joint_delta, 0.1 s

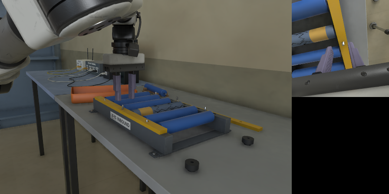R joints 69 108 -73 132 114 -91 -31, 570 10 898, 1 -1 -100, -99 -13 -1, 35. Torso joints 505. Base. Camera 342 -560 1043, 45 86 -24, 89 -46 2

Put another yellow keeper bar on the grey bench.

R502483475524475514513500 B500500500
